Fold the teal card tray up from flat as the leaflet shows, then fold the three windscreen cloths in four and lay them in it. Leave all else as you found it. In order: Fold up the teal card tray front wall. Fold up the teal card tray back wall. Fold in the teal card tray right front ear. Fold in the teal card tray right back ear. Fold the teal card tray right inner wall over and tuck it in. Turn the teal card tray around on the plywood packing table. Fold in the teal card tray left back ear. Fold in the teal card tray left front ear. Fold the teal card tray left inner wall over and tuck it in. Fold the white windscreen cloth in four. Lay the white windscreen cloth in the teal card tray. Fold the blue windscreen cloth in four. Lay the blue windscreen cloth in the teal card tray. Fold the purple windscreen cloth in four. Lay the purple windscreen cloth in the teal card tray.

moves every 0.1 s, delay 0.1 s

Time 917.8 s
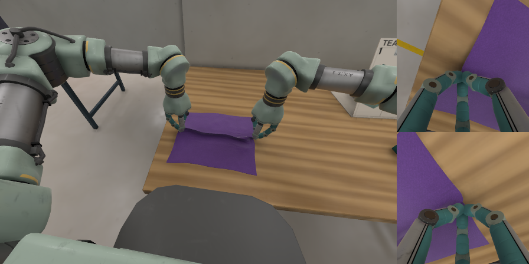C549 R555609341500600500536500407000t500494646i505506647m491504645e610542298 L483609350500600500562500578000t500505647i505496648m491494647e419535325 E509549

Rt500481500i518509500m486509501
Rt500482500
Rt500490500
Rt500497500
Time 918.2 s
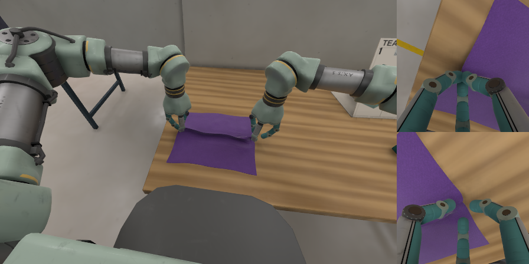C549 R555609341500600500537500407034t500474646i520513647m479513646e610542298 L483609350500600500562500578000t500505647i505496648m491494647e419535325 E509549

Ri502500500
hold
Ri500499500
Rt500501500m500499500
R501499498
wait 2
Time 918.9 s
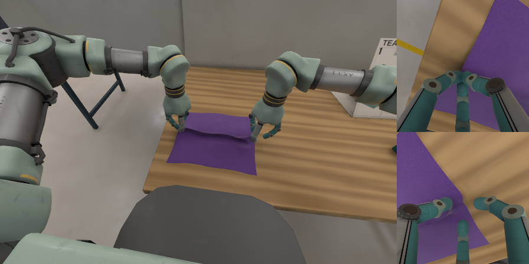C549 R555609341500600500537500407037t500474646i523514647m477513646e610542297 L483609350500600500562500578000t500505647i505496648m491494647e419535325 E509549

hold
hold
hold
hold
R500498498
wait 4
